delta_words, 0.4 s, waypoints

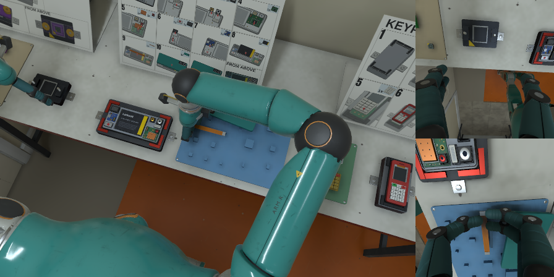R -50 920 359, -1 100 1, 31 -1 95, 3, tips 0 -12 129, 12 9 130, -12 9 130. L -472 804 399, 1 100 0, 96 -1 -29, 126, tips 0 75 145, 12 -74 147, -12 -74 147. Base. Camera 1794, -1 94 33, 100 1 0

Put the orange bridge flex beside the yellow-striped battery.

R left 151 up 30 away 12 tipaway 0 close 3t500502499i500498499m500498499 L right 0 B500500500
